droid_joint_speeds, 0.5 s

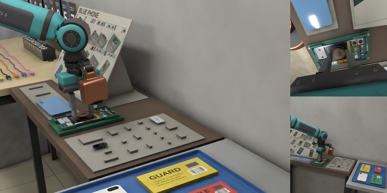R joints 44 -2 115 0 66 61, 456 -387 37, 0 0 -100, 96 -27 0, 41. Camera -235 -1386 504, 64 68 -34, 71 -70 -6

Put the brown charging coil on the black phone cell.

[0.00, 0.01, 0.01, 0.00, -0.01, 0.00, 0.65]
